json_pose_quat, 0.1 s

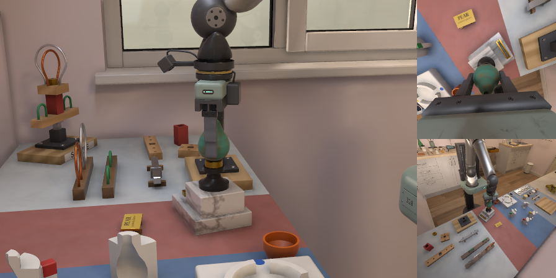R 495 -83 927, 0 -1 -100, -34 -94 0, 57. Base. Camera 633 745 1170, -15 -95 -27, -99 15 -1
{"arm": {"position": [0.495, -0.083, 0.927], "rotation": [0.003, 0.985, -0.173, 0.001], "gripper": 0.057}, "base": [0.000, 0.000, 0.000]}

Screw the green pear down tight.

{"arm": {"position": [0.496, -0.081, 0.927], "rotation": [0.000, 0.973, -0.230, 0.001], "gripper": 0.047}}
